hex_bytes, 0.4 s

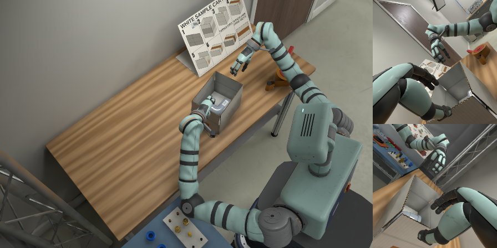R 193 1202 947, -21 95 -22, -75 -30 -59, 44, tips 13 11 104, 18 67 105, 3 68 105. L 57 1191 745, 20 89 42, -31 46 -83, 44, tips 12 -11 105, 18 -67 105, 3 -68 106. Base. Camera 1419, -3 87 49, 100 4 0

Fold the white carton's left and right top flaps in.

6D78D188F90372CB0B7308008008008008008008008008007087878C66486F4534734800800800800800800800800800800800800
